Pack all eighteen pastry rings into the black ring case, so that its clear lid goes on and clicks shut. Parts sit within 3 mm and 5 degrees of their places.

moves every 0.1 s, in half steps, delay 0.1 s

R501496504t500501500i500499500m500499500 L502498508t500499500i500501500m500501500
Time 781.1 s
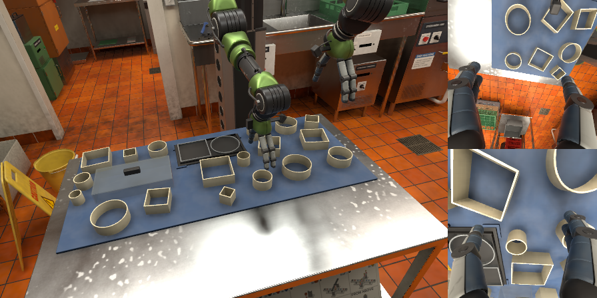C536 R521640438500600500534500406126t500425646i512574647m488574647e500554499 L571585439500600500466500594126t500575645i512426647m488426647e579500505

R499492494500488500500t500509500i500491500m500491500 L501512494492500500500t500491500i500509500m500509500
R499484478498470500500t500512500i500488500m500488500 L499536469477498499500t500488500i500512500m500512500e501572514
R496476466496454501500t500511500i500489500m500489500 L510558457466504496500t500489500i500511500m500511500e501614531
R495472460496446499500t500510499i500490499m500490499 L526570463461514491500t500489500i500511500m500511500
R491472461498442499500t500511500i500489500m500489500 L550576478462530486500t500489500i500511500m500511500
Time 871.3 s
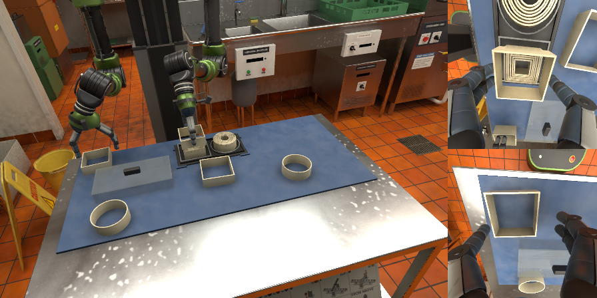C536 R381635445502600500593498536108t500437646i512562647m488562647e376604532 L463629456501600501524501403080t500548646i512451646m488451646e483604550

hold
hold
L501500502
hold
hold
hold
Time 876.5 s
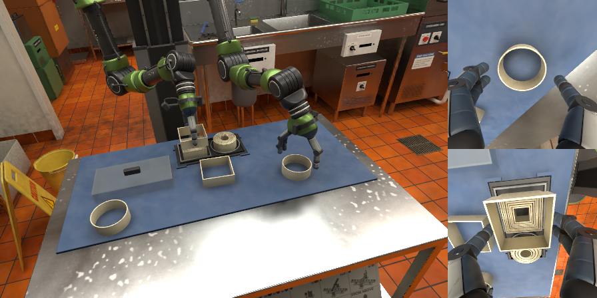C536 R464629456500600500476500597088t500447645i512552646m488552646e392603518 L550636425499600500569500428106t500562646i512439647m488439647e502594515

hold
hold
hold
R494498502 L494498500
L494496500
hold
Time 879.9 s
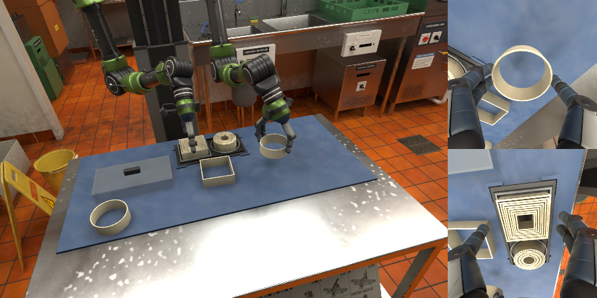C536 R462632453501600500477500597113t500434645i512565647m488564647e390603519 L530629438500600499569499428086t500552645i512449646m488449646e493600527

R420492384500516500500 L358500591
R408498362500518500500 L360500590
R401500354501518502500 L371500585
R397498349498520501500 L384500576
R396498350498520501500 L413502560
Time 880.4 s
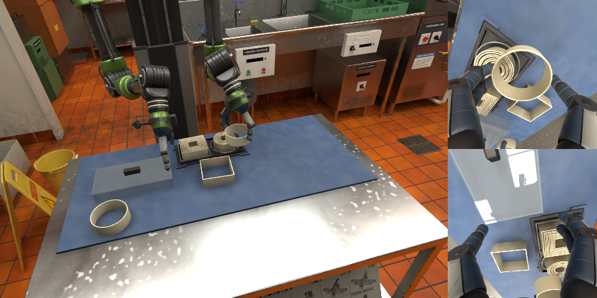C536 R442631424500600501490499599114t500434645i512565647m488565647e392601508 L499629458501600499569499428086t500552645i512449646m488449646e484604551

R397498349498520501500 L440504542
R397498349498520501500 L467504522
R400500350498520501500
R406512361498518501500 L495500504
R416524379498516501500 L499500503501500502500
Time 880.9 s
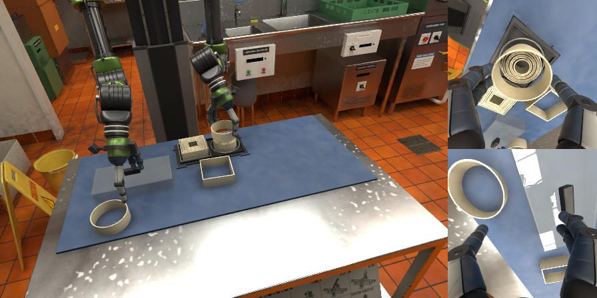C536 R423631396501600501503499600114t500434645i512565647m488565647e392596493 L492630463500600499569499428086t500552645i512449646m488449646e484604556

R437528409498512501500
R458522438496508501500 L499498504
R479512469
hold
R497500499498502501500
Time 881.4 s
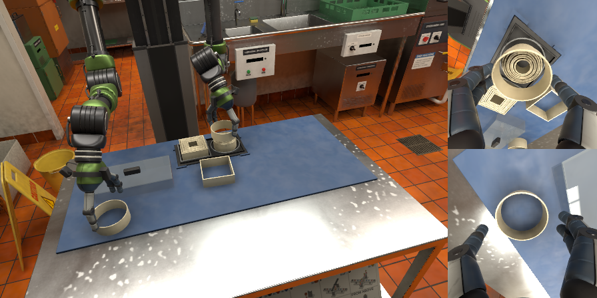C536 R412636380500600500510500600114t500433645i512565647m488565647e390590480 L491630463500600500569500428086t500552645i512449646m488449646e484604557

hold
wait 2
R501498502
hold
R503496503 L501500502
hold
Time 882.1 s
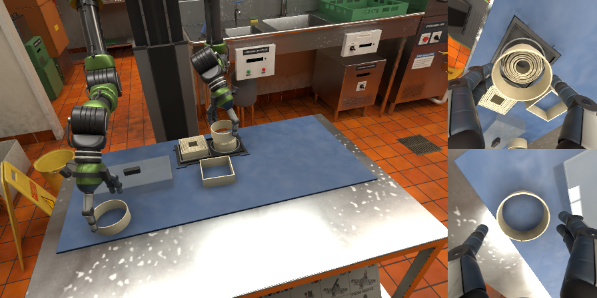C536 R412636380500600500511500599114t500434645i512565647m488565647e390590480 L491630463499600500569500428086t500552645i512449646m488449646e484604556

hold
hold
L501498502
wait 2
R501516502t500506500i500495500m500495500 L501506504
R501532502 L499512504
R501542504t500506500 L499520504
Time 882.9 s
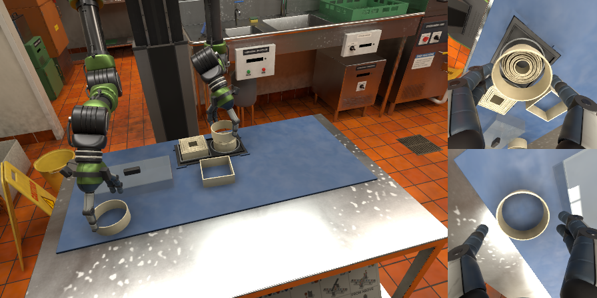C536 R412636380500600500511500599112t500435645i512564647m488564647e391590480 L492630463499600500569500428086t500552645i512449646m488449646e484604557

R499538504t500506500i500496500m500495500 L499522503
R499526503t500506500i500495500m500495500 L501530502
R499514503t500506500m500495500 L501536502
Rt500506500i500495500m500495500 L501540502
Rt500502500i500499500m500499500 L501540502
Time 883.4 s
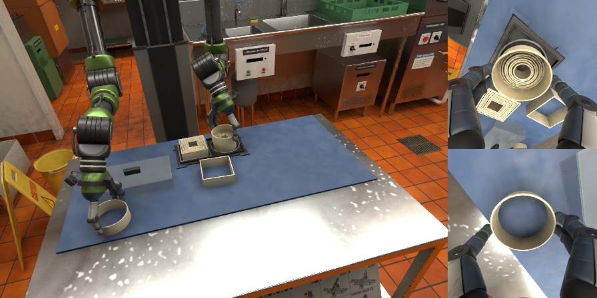C536 R412643380500600500511500599096t500444645i512557647m488557647e390591481 L492635463500600500569500428086t500552645i512449646m488449646e485604559

Rt500505501i500497501m500497501 L501530502
Rt500507501i500496501m500495501 L501520502
Rt500508501i500495501 L498508501498500501500
hold
L499500503
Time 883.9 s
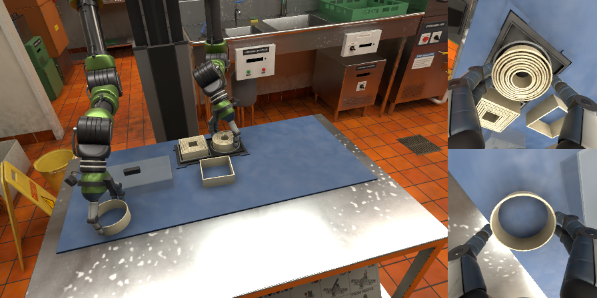C536 R412643380500600500511500599094t500445645i512556647m488556647e390591481 L492641463499600500569500428086t500552645i512449646m488449646e485604560

hold
hold
R501490502 Lt500497500i500503500m500502500
R501480504 Lt500501500i500500501m500500501
R504468507 Lt500501500i500498500m500498500
R508458512 L501496502t500503500i500497500m500497500
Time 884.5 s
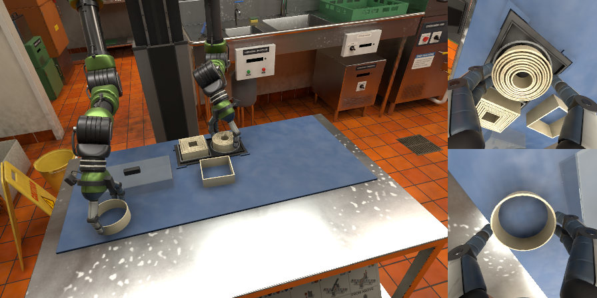C536 R412642380500600500511500599094t500445645i512556647m488556647e390591481 L492642463499600499569500428088t500553645i512448646m488448647e485604561

R515452518 L501478502t500504500i500496500m500496500
R525450529 L503454501t500506500i500494500m500494500
R554450558 L511434502500496500500m500496500
R587454593 L529430505500494500500
R622466627 L563446510500486500500i500499500
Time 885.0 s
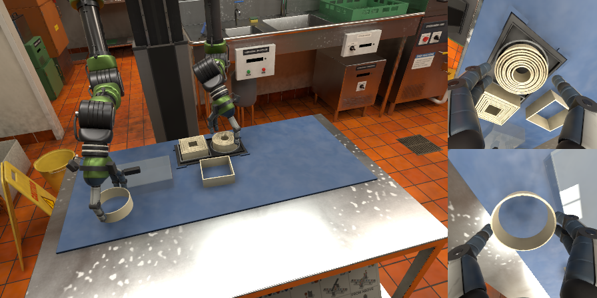C536 R416633384500600500511500599094t500445645i512556647m488556647e392592483 L492636463499600499570500428099t500559645i512442647m488442647e485604559

R643482652 L596468514500480500500
R654494665 L626488516502472499500
R658498670 L646496518502468499500
R658500670 L658498518501464497500
R657500668 L663498518501464497500
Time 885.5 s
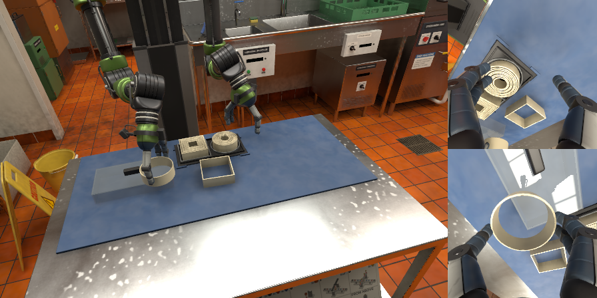C536 R445629414500600499511501599094t500445645i512557647m488556647e398597499 L512629465499600500580501439101t500560645i512441647m488442647e484604555

R657500668 L663500518501464497500
R655498667 L661500519501464497500
R645498657 L648500519501466497500
R628500640 L631498518501470496500
R598500606 L600500514499478496500
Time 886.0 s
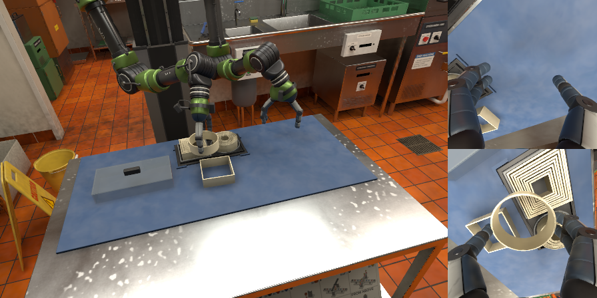C536 R478629448500600499511501599094t500445645i512557647m488556647e409597509 L546629468499600500592501462101t500560645i512441647m488442647e490604545

R565502573 L566502509499486498500
R533500540 L533500503499492498500
hold
L501498502
hold
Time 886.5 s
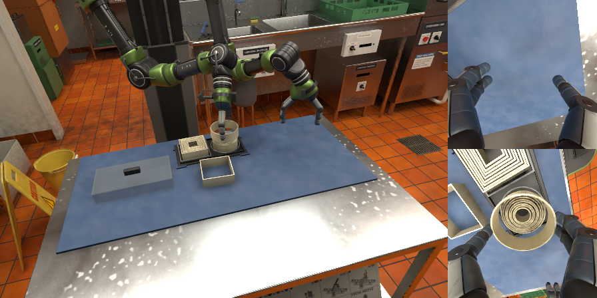C536 R492629463500600499511501599094t500445645i512557647m488556647e416594512 L560630470499600500596501472101t500560645i512441647m488442647e495603540

hold
hold
hold
R496500499 L498498501
hold
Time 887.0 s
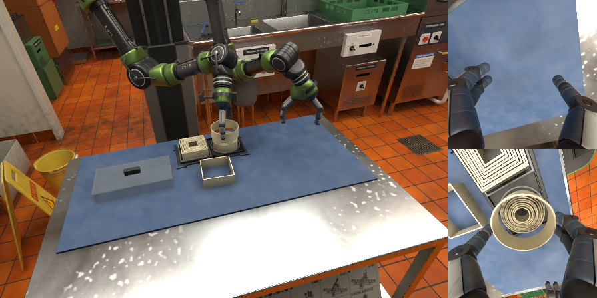C536 R492629463500600500511500599094t500445645i512557647m488556647e416594512 L560630470500600500596500472101t500560645i512441647m488442647e495603540

hold
hold
hold
R497506503
R497512503501500502500
R497518503
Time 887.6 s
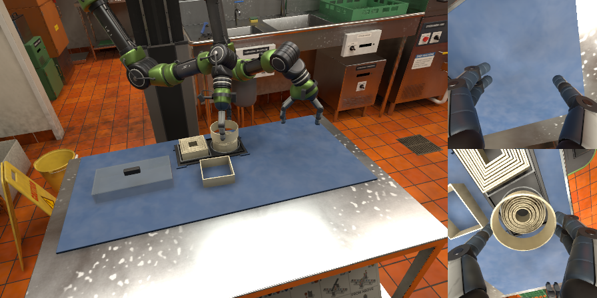C536 R492630463500600500511500599094t500445645i512557647m488556647e416594512 L560630470500600500596500472101t500560645i512441647m488442647e495603540

R498522501
R498528501
R496536501
R496540501
R496538501
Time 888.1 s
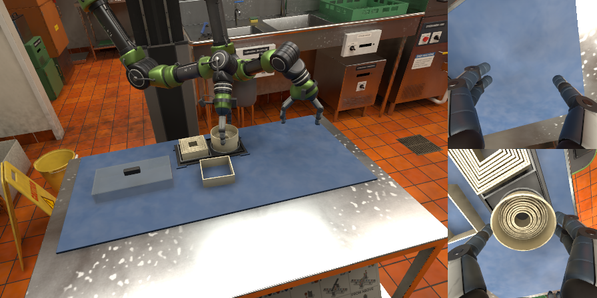C536 R492635463499600500511500599094t500445645i512557647m488556647e416595512 L560630470500600500596500472101t500560645i512441647m488442647e495603540

R496530501
R498520501
hold
hold
hold
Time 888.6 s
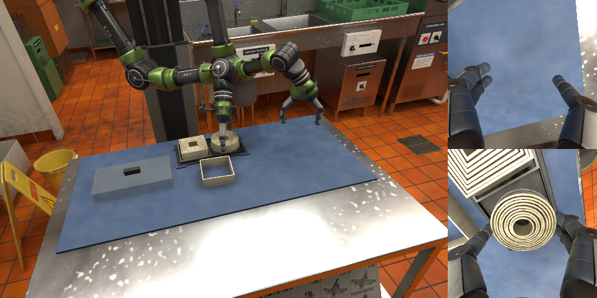C536 R492641463499600500511500599094t500445645i512557647m488556647e415595513 L560630470500600500596500472101t500560645i512441647m488442647e495603540

Rt500505500i500496500m500496500
Rt500502500i500499500m500499500
Rt500499500i500501500m500501500
Rt500498500i500502500m500502500
Rt500497500i500503500m500503500
Rt500496500i500504500m500504500
Rt500489500i500508500m500508500
Rt500491500i500506500m500506500
hold
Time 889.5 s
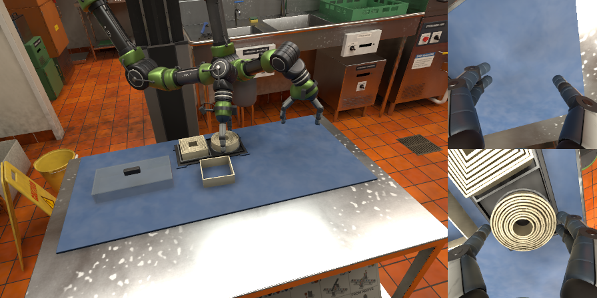C536 R492641463499600500511500599110t500436645i512564647m488564647e415595513 L560630470500600500596500472101t500560645i512441647m488442647e495603540

hold
R496496501
R496476501
R497458499
R496450489499498498500
R493458473500494500500
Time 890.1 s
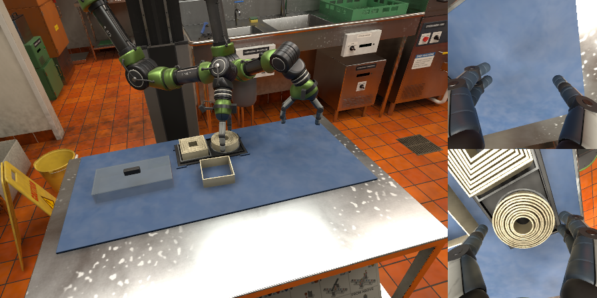C536 R492638462499600500511500599116t500433645i512566647m488566647e415595512 L560630470500600500596500472101t500560645i512441647m488442647e495603540

R487474443500488500500
R483486413500482500500
R479494383499476498500
R475498365499472498500
R472504364499472498500
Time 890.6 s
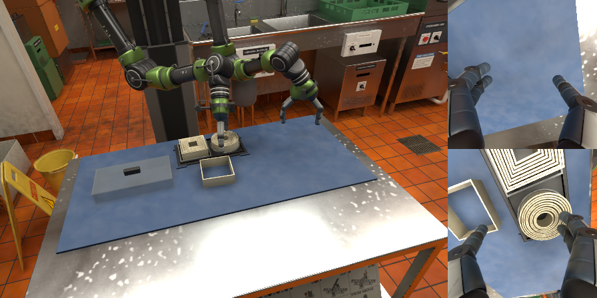C536 R490633450499600500501500600116t500433645i512566647m488566647e416594507 L560630470500600500596500472101t500560645i512441647m488442647e495603540

R474508376499474498500
R481512407499480498500
R487510437497486499500
R491508469
hold
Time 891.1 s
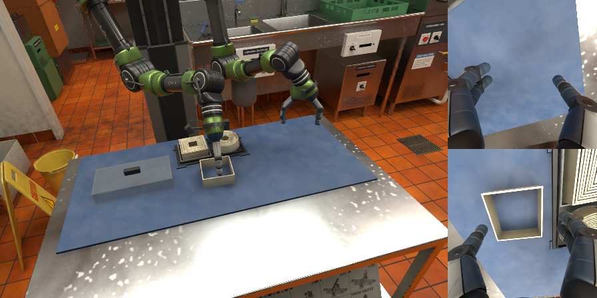C536 R485635426500600501484499599116t500433645i512566647m488566647e416590497 L560630470500600500596500472101t500560645i512441647m488442647e495603540

hold
hold
hold
R498516501t500506501i500496500m500495500
R498530501
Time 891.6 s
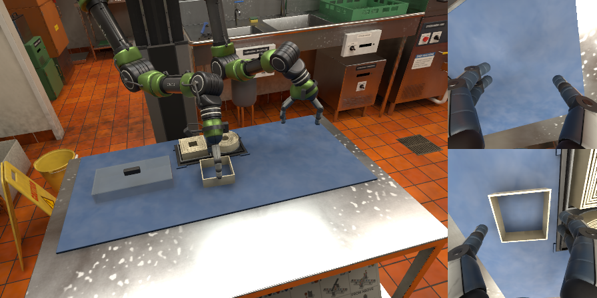C536 R485636424500600500483500599114t500434645i512565647m488565647e416590496 L560630470500600500596500472101t500560645i512441647m488442647e495603540

R498540501t500506500i500496500m500495500
R498534501t500504500i500496500m500495500
R498524501t500504500i500496500m500495500
R498512501t500504500i500496500m500495500
Rt500504500i500496500m500495500
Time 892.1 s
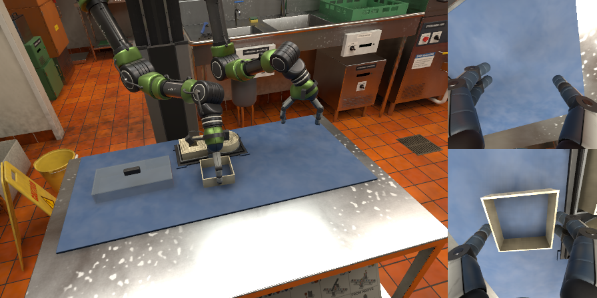C536 R485643424500600500483500599100t500441646i512559647m488558647e415590496 L560630470500600500596500472101t500560645i512441647m488442647e495603540

Rt500499500i500496500m500501500
Rt500501500i500501500m500499500
Rt500504500i500499500m500496500
R497500503t500508501i500497501m500494501
Rt500506501i500496501
Rt500506501i500495501m500494501
hold
R498492501i500496500 L492496501500502500500t500491500i500509500m500508500
R498476501 L480494496500504500500t500487500i500512500m500511500
R494456506 L456494490500510500500t500487500i500512500m500511500
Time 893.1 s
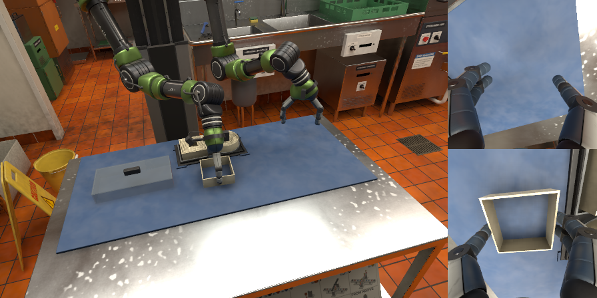C536 R485643424500600500483500599096t500443646i512556647m488556647e415590497 L560630470500600500596500472098t500558645i512443647m488443647e495603540

R487438517 L426494483500518500500t500487500i500512500m500512500
R473432537500498500500 L404496478500524500500t500487500i500512500m500512500
R454438562500496500500 L390498476500528500500t500489500i500512500m500512500
R437456587500492500500 L401498477500524500500t500497500i500502500m500502500
R423476609500492500500 L425500484500520500500t500494499i500505499m500504499
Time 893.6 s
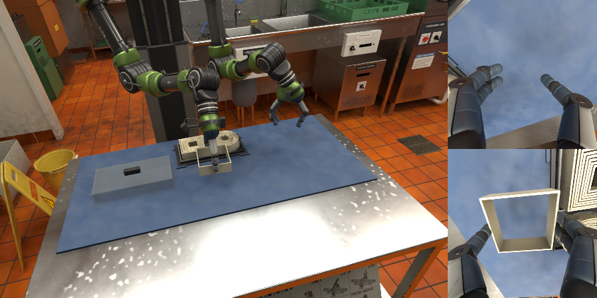C536 R481631430500600499482501598096t500443646i512556647m488556647e410595502 L544629466500600500591500459056t500536645i512464647m488463647e489604545

R419490615501492502500 L452502489t500499500i500501500m500501500
R422498611501492502500 Lt500496500i500504500m500504500
R434500592501492502500 Lt500500501
R451502567 Lt500497500
R470504542 Lt500501500
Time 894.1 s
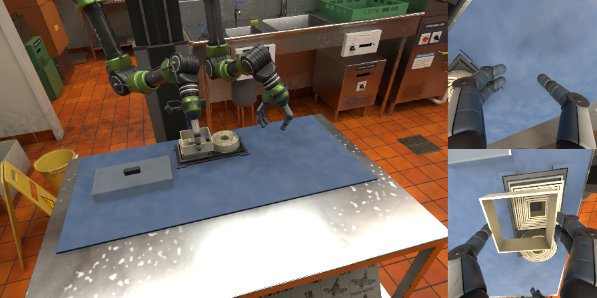C536 R467629451500600499477501597096t500443646i512556647m488556647e396602515 L536629464500600500588500453050t500533645i512466646m488466647e488604546

hold
hold
hold
hold
R499504503502498499500
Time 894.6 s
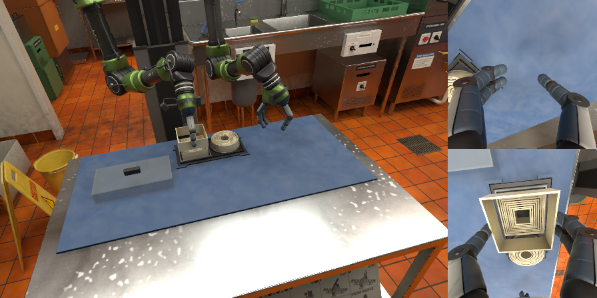C536 R463630456500600499476501597096t500443646i512556647m488556647e391603518 L536630463500600500588500453050t500534645i512467646m488467647e488604546

R499512503501498497500
R499518503
R498524501
R498530501
R498536501
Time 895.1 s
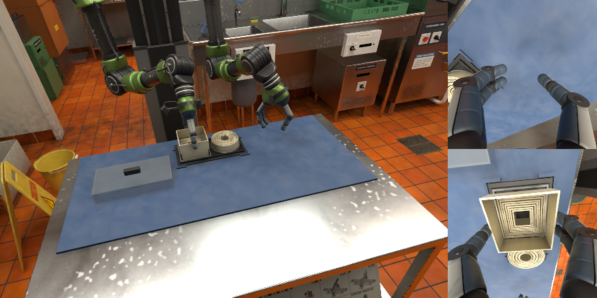C536 R463633456501600500475500597096t500443646i512556647m488556647e390603519 L536630464500600500588500453050t500534645i512467646m488467647e488604546

R497540503
R497540503499502498500
R499530503
R499520503
hold
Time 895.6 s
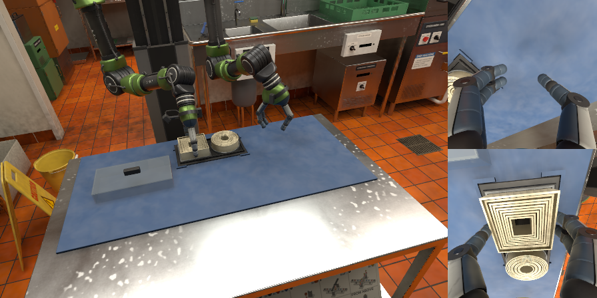C536 R463641456501600500476500597096t500443646i512556647m488556647e388603520 L536630464500600500588500453050t500534645i512467646m488467647e488604546

hold
hold
hold
Rt500503500i500498500m500497500 L510492505500498500500
Rt500501500i500500501m500500501 L524486509500494500500
Rt500498500i500502500m500502500 L554486515500488500500
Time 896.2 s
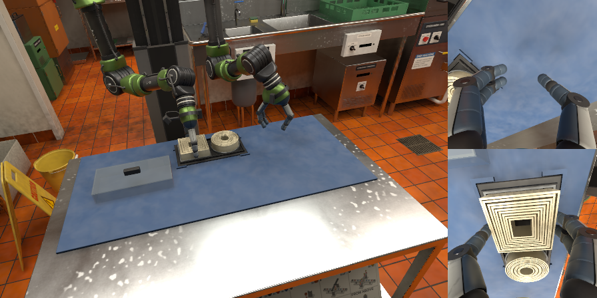C536 R463641456501600500476500597097t500443646i512557647m488556647e388603520 L537629464500600500588500453050t500534645i512467646m488467647e488604546

R498496501t500497500i500503500m500503500 L582490523500480500500
R498478501t500496500i500504500m500503500 L609496528500474500500
R497454499t500495500i500504500m500505500 L623498532500470500500
R491434492 L624498534499470498500
R482428483 L612498531499472498500
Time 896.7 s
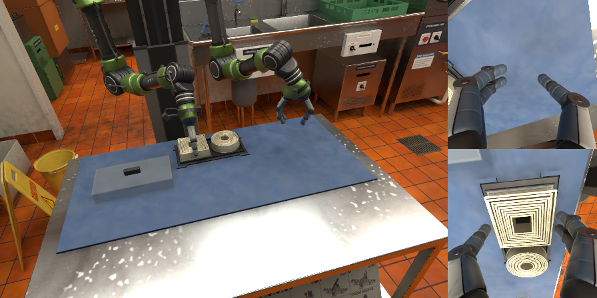C536 R463637456502600500476501597107t500438646i512562647m488562647e389603520 L556628468499600500595501468050t500534645i512467646m488467647e493603541

R460442463501500502500 L587498525499478498500
R440462442 L556500517501486497500
R418482422 L529500509501492497500
R407492409
R400498401
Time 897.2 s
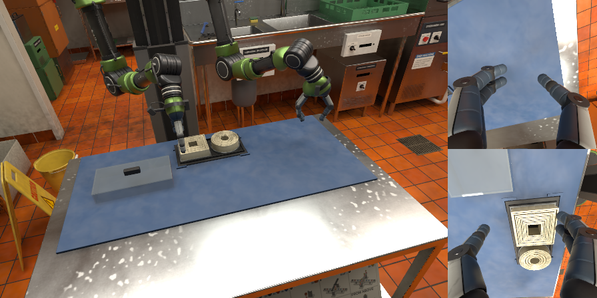C536 R453628445501600500476500597109t500436646i512562647m488563647e389603517 L571628472500600500598500480050t500534645i512467646m488467647e500601537

R400498401
R407498407
R417498419
R436500437
R454502459
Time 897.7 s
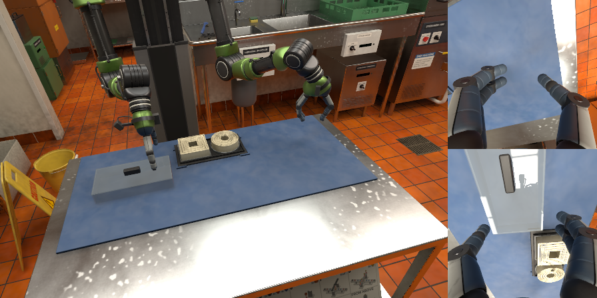C536 R434628426501600501476500597109t500436646i512562647m488563647e387602512 L572628472500600500598500480050t500534645i512467646m488467647e500601536

R474502479
hold
hold
hold
L499500503 B500499500
B500491500
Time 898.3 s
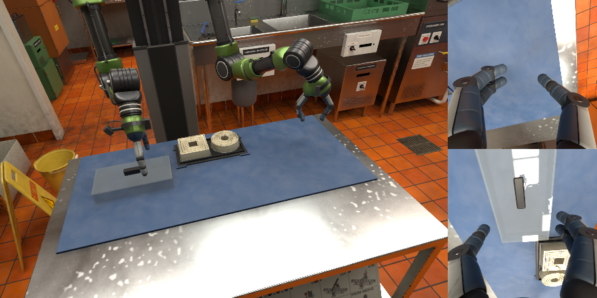C536 R430628422501600500476500597109t500436646i512562647m488563647e386602510 L572628472500600500598500480050t500534645i512467646m488467647e500601537

B500477501
R494500500500500500500 B500467501
B499469501
B499482500
hold
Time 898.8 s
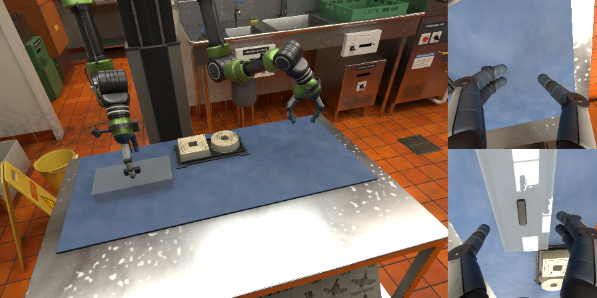C536 R419628419500600500475500597109t500436646i512562647m488563647e376602508 L561628470500600500598500481050t500534645i512467646m488467647e489601534

hold
hold
hold
hold
hold
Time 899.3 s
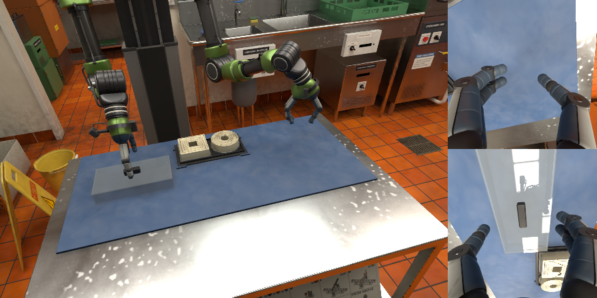C536 R420628419500600500475500597109t500436646i512562647m488563647e375602507 L562629470500600500598500481050t500534645i512467646m488467647e488601534

hold
hold
hold
hold
hold
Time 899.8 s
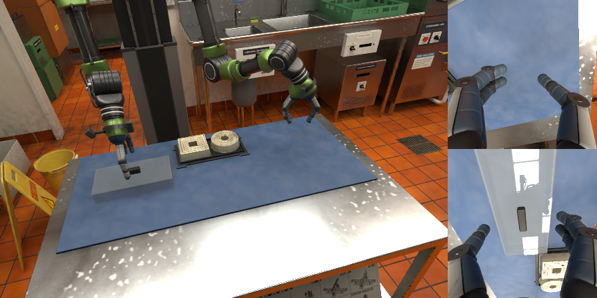C536 R418628419500600500476500597109t500436646i512562647m488563647e375602507 L559628470500600500598500481050t500534645i512467646m488467647e488601534

hold
R498508501t500507500i500495500m500494500
R501518502t500512500i500489500m500489500
R501526504t500512500m500489500
R501528504t500512500i500489500m500489500
